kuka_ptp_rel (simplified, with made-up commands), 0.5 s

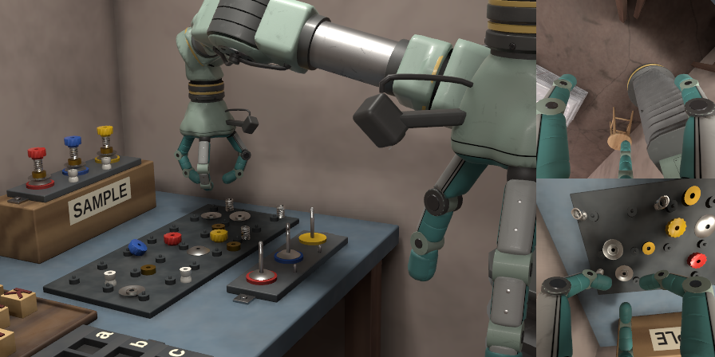R joints 119 54 93 64 36 89 51, 126 -789 71, 0 1 -100, 98 -20 0, 42, tips 0 -29 133, 25 14 132, -25 14 132. L joints 116 25 -86 98 -108 125 -58, 444 86 259, 0 0 -100, 0 -100 0, 142, tips 0 82 147, 71 -41 147, -71 -41 147. Torso joints 253. Base. Camera 826 362 468, -56 -78 -28, -81 59 -2

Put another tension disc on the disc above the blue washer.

R: PTP_REL {A1 -0.97, A2 0.34, A3 1.13, A4 0.22, A5 0.79, A6 -0.93, A7 0.05}
R: GRIP(41.5)
L: PTP_REL {A1 0.02, A2 -0.03, A3 0.02, A4 0.04, A5 0.01, A6 0.01, A7 0.06}
